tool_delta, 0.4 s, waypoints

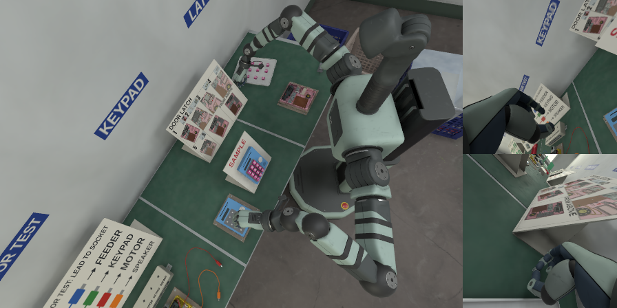R -139 1067 845, 0 100 0, -76 0 -66, 0, tips 15 29 90, 16 45 92, 6 37 56, -8 35 49. L -124 809 72, -50 86 -15, 86 46 -21, 11, tips 13 -23 104, 12 -56 105, 5 -36 62, -8 -34 55. Base. Camera 1093, -17 91 37, 98 19 0

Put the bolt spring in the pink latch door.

R507498481499498501501t500502499i500497499m500500500r500500500 L500500500500500500499t500500500i500500500m500500500r500500500 B500500500
